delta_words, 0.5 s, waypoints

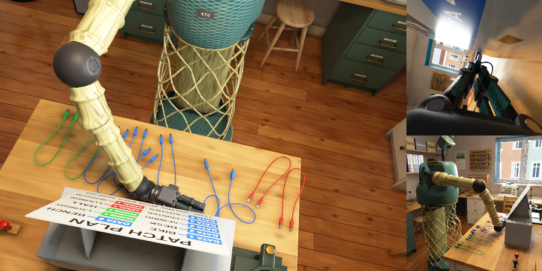R 113 1085 318, 94 0 -34, 0 100 0, 11. Base. Camera 1146, 10 86 49, 99 -12 0

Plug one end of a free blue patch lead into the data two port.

R left 1 down 1 near 13 close 11
